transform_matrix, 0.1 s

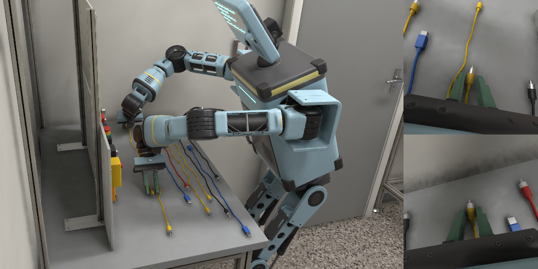R 544 -443 19, 3 -64 -77, -100 -5 0, 23. L 519 104 16, -2 63 -77, 100 3 0, 23. Base. Camera 734 1307 848, -27 -86 -44, -96 27 7
right matrix: 0.038 -0.999 0.032 0.544 -0.769 -0.050 -0.638 -0.443 0.639 0.000 -0.770 0.019; gripper: 0.023
left matrix: -0.025 0.999 -0.024 0.519 0.774 0.034 0.633 0.104 0.633 -0.003 -0.774 0.016; gripper: 0.023
base: 0.000 0.000 0.000

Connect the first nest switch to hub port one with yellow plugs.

right matrix: 0.039 -0.999 0.034 0.543 -0.769 -0.052 -0.637 -0.443 0.638 -0.002 -0.770 0.017
left matrix: -0.026 0.999 -0.023 0.519 0.774 0.035 0.632 0.105 0.632 -0.001 -0.775 0.015
